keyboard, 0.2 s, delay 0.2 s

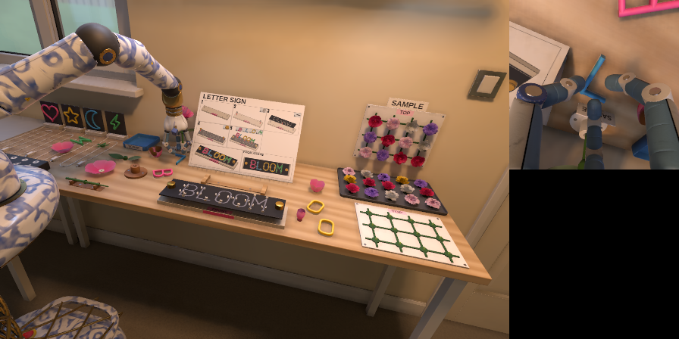R -265 492 1016, 4 100 4, -95 3 31, 27, tips 0 -20 147, 20 11 146, -18 11 146. Base. Camera 550, 4 48 88, 100 -8 0

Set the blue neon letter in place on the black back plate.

> f14 x5 thumb 0 -2 1 index 2 1 1 middle -3 1 1
